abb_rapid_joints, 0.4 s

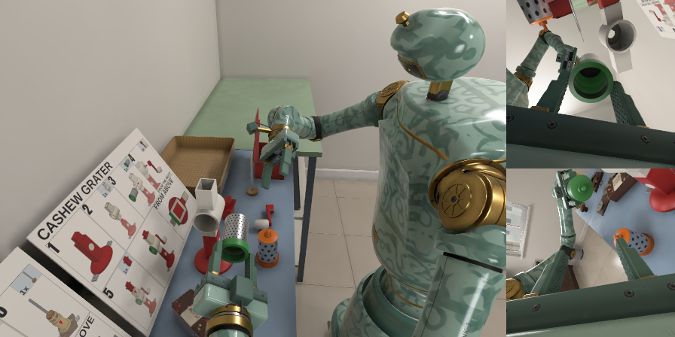R joints 61 34 -48 123 -109 60 19, 438 28 1013, 6 94 -34, 58 -31 -76, 67. L joints 31 39 6 92 -85 104 49, 500 268 996, 12 -99 2, 85 12 52, 57. Torso joints 239. Base. Camera 412 663 1436, 10 -84 -53, -99 -12 -1
T_ROB_R: MoveAbsJ [61.1,34.4,-47.8,122.9,-108.9,60.2,19.1], vmax, fine, tool0;
T_ROB_R: g_MoveTo 67.4;
T_ROB_L: MoveAbsJ [31.2,38.7,5.6,91.6,-85.4,104.3,49.4], vmax, fine, tool0;
T_ROB_L: g_MoveTo 57.0;
Set_torso [238.5];
Set_base [0.0,0.0,0.0];

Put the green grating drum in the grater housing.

T_ROB_R: MoveAbsJ [78.0,32.0,-61.1,111.5,-104.4,78.4,-8.5], vmax, fine, tool0;
T_ROB_L: MoveAbsJ [53.5,39.5,-13.0,64.4,-93.0,115.2,33.3], vmax, fine, tool0;
T_ROB_L: g_MoveTo 47.1;
Set_base [-0.1,-0.1,0.0];
